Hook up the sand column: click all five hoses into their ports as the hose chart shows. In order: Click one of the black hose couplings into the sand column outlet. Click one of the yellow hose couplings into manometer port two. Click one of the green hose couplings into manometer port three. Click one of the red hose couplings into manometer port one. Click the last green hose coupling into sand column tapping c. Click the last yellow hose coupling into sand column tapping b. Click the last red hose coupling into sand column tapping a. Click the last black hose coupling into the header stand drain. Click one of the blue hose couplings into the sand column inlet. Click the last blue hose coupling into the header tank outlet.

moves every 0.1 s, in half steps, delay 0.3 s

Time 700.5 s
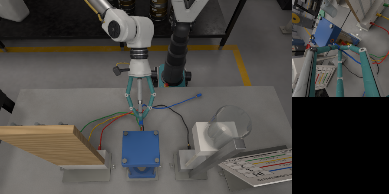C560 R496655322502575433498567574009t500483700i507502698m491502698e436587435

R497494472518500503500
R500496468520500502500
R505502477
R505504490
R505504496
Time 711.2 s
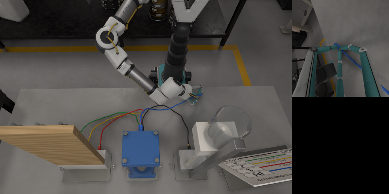C560 R574734390561574528433567469009t500483700i508502698m492502698e457649410

R483406459500544500500
R482414457500546500500e455434523
R482418457500548500500
R485418459500548500500
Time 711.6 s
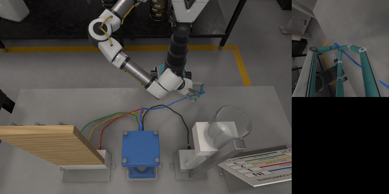C560 R572719384565574516428567482009t500483700i508502698m492502698e450638413

R485420459500548500500
R487420458500548500500
R485422459500548500500
R487420458500546500500e494408513
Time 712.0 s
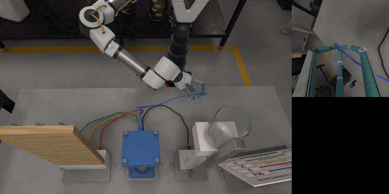C560 R569705375567574498426567503009t500483700i508502698m492502698e445626416

R487420458500546500500
R487420458501548502500
R488420457501548502500
R488420457501548502500
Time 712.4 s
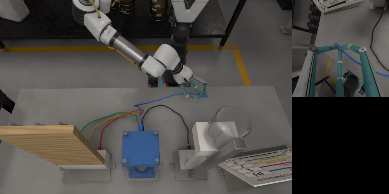C560 R567694367565574482429567521009t500483700i508502698m492502698e444615417

R488420457500548500500e528408514
R488420457500548500500e526420515
R488420456500550500500e528428514
R490420455501550502500
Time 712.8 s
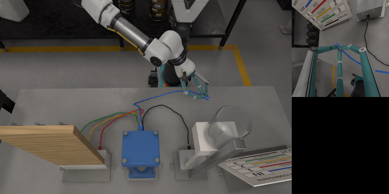C560 R563680358556574463438567541009t500483700i508502698m492502698e448593419

R490418455499550503500
R490418455499548503500
R490418455498548501500
R490420455500548500500
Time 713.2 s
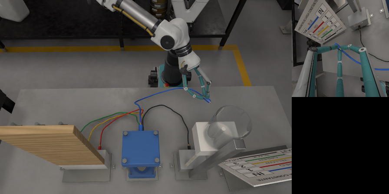C560 R560667349543575449452567557009t500483700i508502698m492502698e454580421

R492420454500548500500e555442508
R494424454501548502500
R492426450499548503500
R495442439498550501500
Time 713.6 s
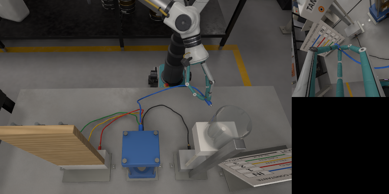C560 R557654340528575439469567568009t500483700i508502698m492502698e462570423

R497460432498548501500
R499478439500536500500
R502488455500524500500
R501494477498514501500
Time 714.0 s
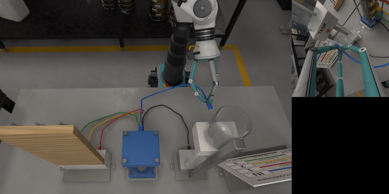C560 R554644330510575434489567574009t500483700i508502698m492502698e475563421

R501496489498508501500
hold
hold
hold
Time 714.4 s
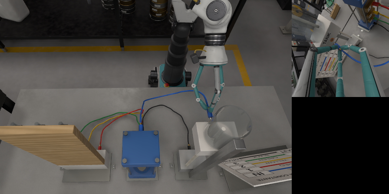C560 R554643324502575433497567574009t500483700i508502699m492502698e481563419

R503498501
hold
hold
hold
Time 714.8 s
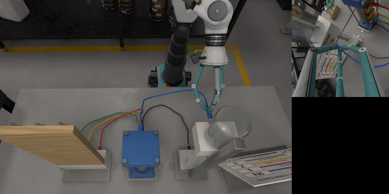C560 R554642323502574433498567574009t500483700i508502699m492502698e481563419

hold
hold
hold
hold
hold
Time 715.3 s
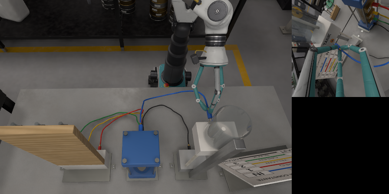C560 R554642323502574433498567574009t500483700i508502699m492502698e481563419

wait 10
R498496488
R496496476
R498498473
R502502480
R505504490
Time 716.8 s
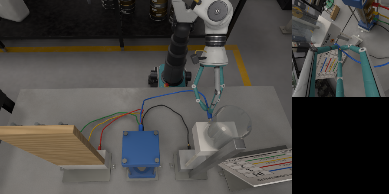C560 R553642322502574433498567574009t500483700i508502699m492502698e481564418

R506504494e509502495
R507506496e509502495
R506504494
R503496489
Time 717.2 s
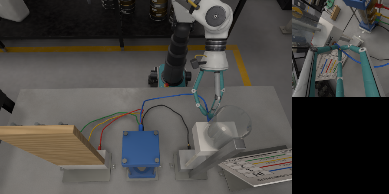C560 R553643319502574433498567574009t500483700i508502699m492502698e482565417

R499488484
R498486482
R500490481
Rm516494494
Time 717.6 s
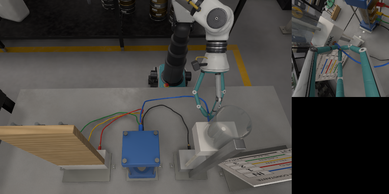C560 R554643318502574433498567574010t500484700i508504699m492503699e483565416

R502498487i483492494m516493494
Rm516492494
Ri484491493
hold
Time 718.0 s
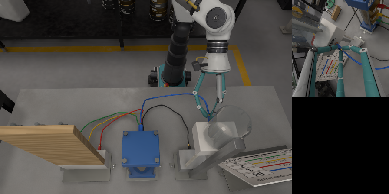C560 R554642316502575434498566575012t500484700i508507699m492506699e484566416

hold
hold
hold
hold
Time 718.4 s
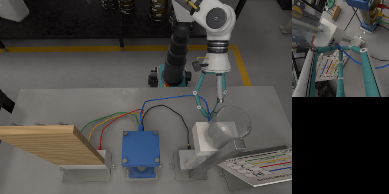C560 R554642316502575434498566575012t500484700i508507699m492506699e484566416

hold
R498500488
R498500486
R496498482
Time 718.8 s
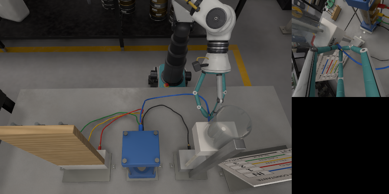C560 R554642316502575434498566575012t500484700i508507699m492506699e484566416

R497496478
R496494476
R498496473
hold
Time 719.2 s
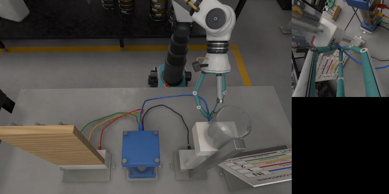C560 R554642316502575434498566575013t500484700i509508699m493507699e484566415

R497502478
R497504478
R498506480
R499506490
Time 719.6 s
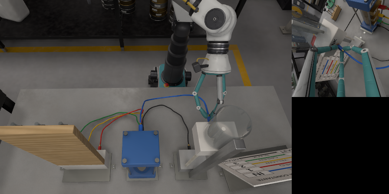C560 R553641315502575434498566575016t500484700i509511699m493511699e484567415

R501504504
R502502512
R504502518
R503500516
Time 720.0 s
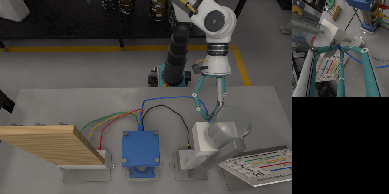C560 R553642314502575434498566575014t500484700i509509699m493509699e484567415

R502496514
hold
hold
hold
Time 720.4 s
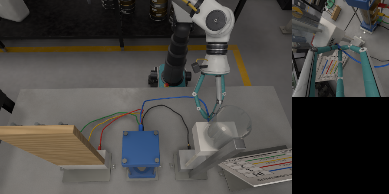C560 R554643316502575433498567574009t500484700i509503699m493503698e483566416

hold
hold
hold
hold
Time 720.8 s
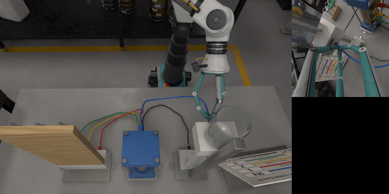C560 R554643316502574433498567574009t500483700i508501698m493501698e483565416

hold
hold
R502496506i507509501m492509501
R502494506i508510501m491510501
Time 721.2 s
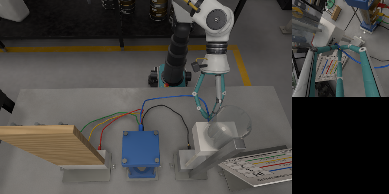C560 R554643316502574433498567574009t500483700i508501698m493501698e483565416

R502490506t500501499i508511501m490511501
R502482506i503502501m496503501
R502464514i499498500m501498500
R502444527m503497500
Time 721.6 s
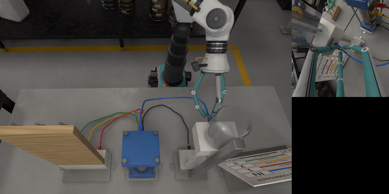C560 R553643317502574433498567574020t500484700i514509699m486509699e483565416

R502430546
R501426563m501499500e482462542
R502432573
R501436582
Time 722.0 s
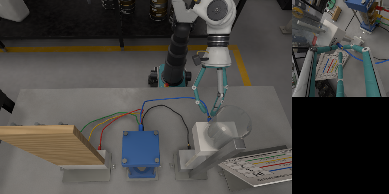C560 R553635320502574433498567574020t500484699i515509699m486509700e481562419

R500442586
R500446584
R502454571
R503464554
